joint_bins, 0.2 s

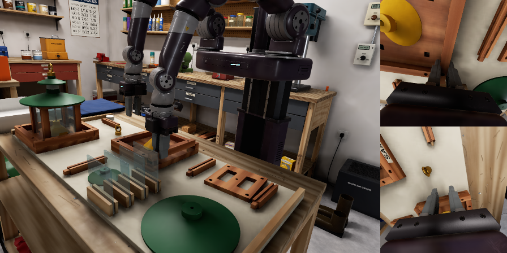R joints 2 40 39 89 1 12 -98, 420 -200 912, 0 0 -100, -100 -9 0, 27. L joints -13 52 40 67 0 20 25, 460 94 862, 0 0 -100, -21 98 0, 18. Torso joints 849. Base. Camera 810 690 1175, -58 -75 -31, -80 59 7

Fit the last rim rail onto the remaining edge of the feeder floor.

128 128 128 128 128 128 128 73 128 131 128 126 128 127 128 0 128 128 128 128
